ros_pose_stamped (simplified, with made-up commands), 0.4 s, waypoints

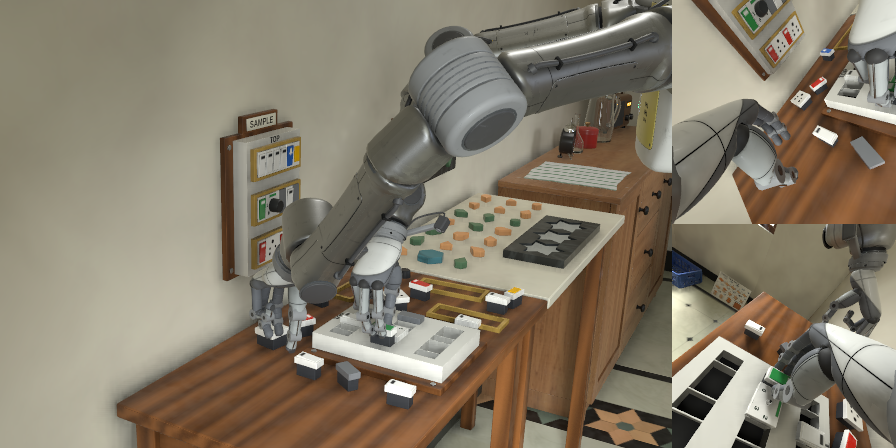R 522 144 75, -8 3 -100, 27 96 1, 20, tips 15 30 134, 25 66 136, 7 66 136, -11 46 60. L 651 287 100, 0 0 -100, -74 67 0, 45, tips 14 -20 134, 26 -81 135, 7 -81 135, -10 -43 71. Camera 269 1413 647, 25 -92 -29, -96 -26 2
right_pose: {position: {x: 0.5217, y: 0.1441, z: 0.0745}, orientation: {x: -0.137, y: -0.990, z: -0.009, w: 0.039}}
right_gripper: {position: 0.0205}
right_thumb: {thumb_x: 0.0151, thumb_y: 0.0295, thumb_z: 0.1340}
right_index: {index_x: 0.0254, index_y: 0.0659, index_z: 0.1359}
right_middle: {middle_x: 0.0065, middle_y: 0.0665, middle_z: 0.1358}
right_ring: {ring_x: -0.0107, ring_y: 0.0462, ring_z: 0.0601}
left_pose: {position: {x: 0.6509, y: 0.2870, z: 0.0997}, orientation: {x: 0.404, y: -0.915, z: -0.001, w: 0.001}}
left_gripper: {position: 0.0447}
left_thumb: {thumb_x: 0.0136, thumb_y: -0.0204, thumb_z: 0.1339}
left_index: {index_x: 0.0256, index_y: -0.0811, index_z: 0.1353}
left_middle: {middle_x: 0.0071, middle_y: -0.0815, middle_z: 0.1350}
left_ring: {ring_x: -0.0105, ring_y: -0.0435, ring_z: 0.0712}

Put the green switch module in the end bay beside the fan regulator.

right_pose: {position: {x: 0.5216, y: 0.1447, z: 0.0846}, orientation: {x: -0.137, y: -0.990, z: -0.009, w: 0.039}}
right_gripper: {position: 0.0402}
right_thumb: {thumb_x: 0.0141, thumb_y: 0.0200, thumb_z: 0.1336}
right_index: {index_x: 0.0254, index_y: 0.0782, index_z: 0.1349}
right_middle: {middle_x: 0.0065, middle_y: 0.0789, middle_z: 0.1348}
right_ring: {ring_x: -0.0107, ring_y: 0.0452, ring_z: 0.0661}
left_pose: {position: {x: 0.6508, y: 0.2870, z: 0.0998}, orientation: {x: 0.404, y: -0.915, z: -0.001, w: 0.001}}
left_thumb: {thumb_x: 0.0138, thumb_y: -0.0203, thumb_z: 0.1339}
left_index: {index_x: 0.0255, index_y: -0.0812, index_z: 0.1353}
left_middle: {middle_x: 0.0071, middle_y: -0.0815, middle_z: 0.1347}
left_ring: {ring_x: -0.0104, ring_y: -0.0435, ring_z: 0.0711}
